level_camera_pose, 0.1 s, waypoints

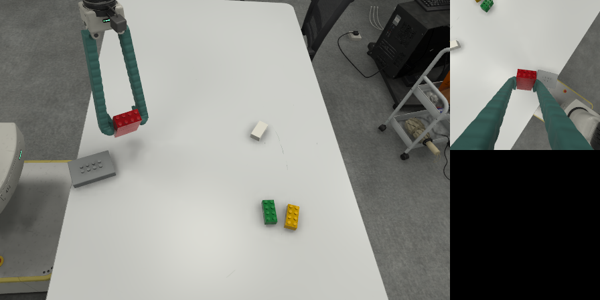R -207 706 576, 3 99 -17, -85 -6 -53, 64. Camera 825, 8 82 57, 100 -10 0
R448676394503599483415494447064

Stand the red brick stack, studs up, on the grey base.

R439675386511595469413494451055
